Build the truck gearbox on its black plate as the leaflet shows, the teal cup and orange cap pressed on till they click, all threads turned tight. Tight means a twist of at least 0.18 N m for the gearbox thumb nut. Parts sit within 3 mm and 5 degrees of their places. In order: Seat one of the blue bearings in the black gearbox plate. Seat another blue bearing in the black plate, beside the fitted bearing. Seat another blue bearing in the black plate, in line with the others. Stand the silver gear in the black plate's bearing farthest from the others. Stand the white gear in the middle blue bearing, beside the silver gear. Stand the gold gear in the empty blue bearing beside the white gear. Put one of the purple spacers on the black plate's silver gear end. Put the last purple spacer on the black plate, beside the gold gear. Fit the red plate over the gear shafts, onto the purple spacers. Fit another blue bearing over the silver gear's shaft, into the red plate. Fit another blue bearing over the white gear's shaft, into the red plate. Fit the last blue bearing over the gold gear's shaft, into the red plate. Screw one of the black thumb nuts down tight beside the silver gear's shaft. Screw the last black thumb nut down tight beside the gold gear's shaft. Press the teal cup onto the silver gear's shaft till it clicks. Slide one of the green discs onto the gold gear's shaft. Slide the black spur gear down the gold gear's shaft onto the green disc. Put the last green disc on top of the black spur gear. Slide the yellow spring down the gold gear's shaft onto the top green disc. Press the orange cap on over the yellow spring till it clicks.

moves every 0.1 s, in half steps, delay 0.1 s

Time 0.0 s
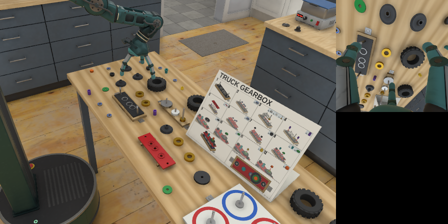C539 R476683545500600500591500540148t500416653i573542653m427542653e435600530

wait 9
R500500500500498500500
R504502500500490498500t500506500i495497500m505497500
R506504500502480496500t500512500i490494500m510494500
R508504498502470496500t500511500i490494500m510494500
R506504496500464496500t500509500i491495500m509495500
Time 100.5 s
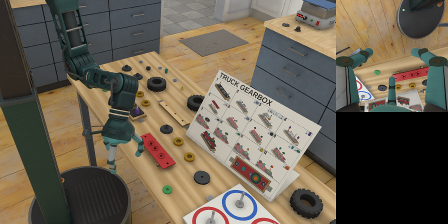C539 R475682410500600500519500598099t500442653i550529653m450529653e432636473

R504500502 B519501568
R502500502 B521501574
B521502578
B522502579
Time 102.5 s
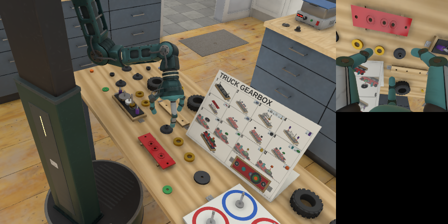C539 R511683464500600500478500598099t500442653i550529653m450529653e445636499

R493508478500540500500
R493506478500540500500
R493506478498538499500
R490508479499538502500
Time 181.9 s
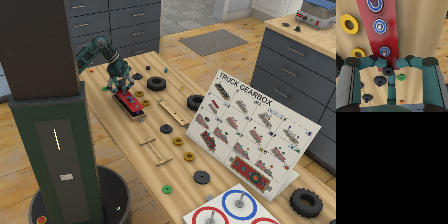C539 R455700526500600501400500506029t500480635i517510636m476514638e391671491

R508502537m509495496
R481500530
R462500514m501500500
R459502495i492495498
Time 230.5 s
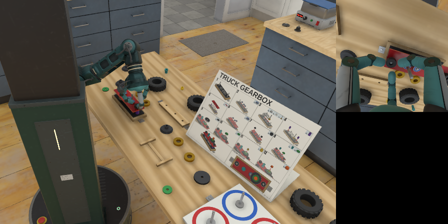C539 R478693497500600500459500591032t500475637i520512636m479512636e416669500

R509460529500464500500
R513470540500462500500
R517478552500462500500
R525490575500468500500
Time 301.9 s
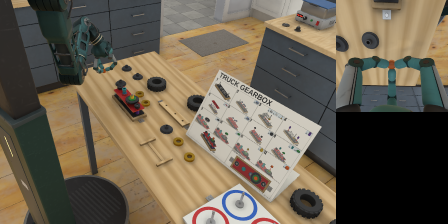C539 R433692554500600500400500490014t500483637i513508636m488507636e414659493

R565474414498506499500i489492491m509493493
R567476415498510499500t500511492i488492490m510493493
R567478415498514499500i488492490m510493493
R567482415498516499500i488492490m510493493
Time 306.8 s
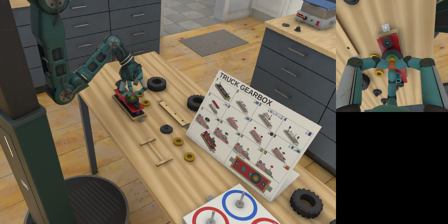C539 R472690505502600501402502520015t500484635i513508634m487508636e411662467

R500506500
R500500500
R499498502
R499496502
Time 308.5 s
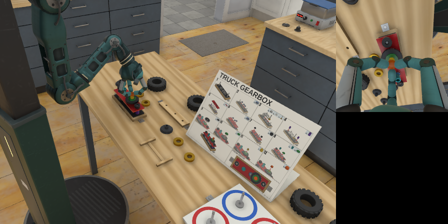C539 R471690505500600500402500520017t500482636i514508636m486508637e411662468

R500490500t500494500i507504500m492505500
R503476499500502500500t500496500i506503500m494503499
R512462499500506500500i504502500
R525454499500510500500
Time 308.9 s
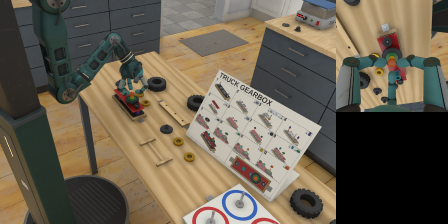C539 R472686505500600500402500522030t500477636i520511636m480512636e413662470

R548456498500520500500
R568464495500528500500
R584470494500534500500
R591474493498536499500
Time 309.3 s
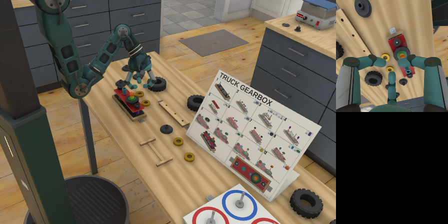C539 R482678504500600500407500536030t500477636i520512636m480512636e422661477

R596478493498536499500
R596482493500534500500
R589488494500532500500
R577494495498526499500
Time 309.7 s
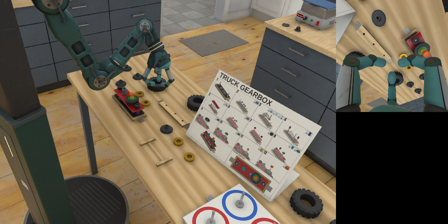C539 R502674503500600500419499558030t500477636i520512636m479512636e440657486

R554498496498518499500
R533498497501510498500
R513498500501504498500
hold
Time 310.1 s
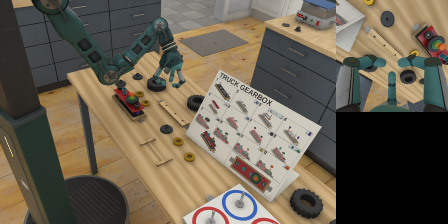C539 R512673502500600500426500567030t500477636i520512636m479512636e450652489

R500500500
hold
hold
hold
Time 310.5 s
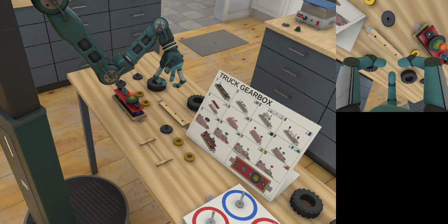C539 R512673502500600500426500567030t500477636i520512636m479512636e450652489

hold
hold
hold
hold
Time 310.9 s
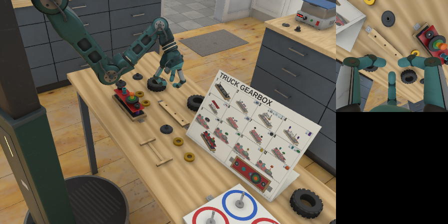C539 R512673502500600500426500567030t500477636i520512636m479512636e450652489

done
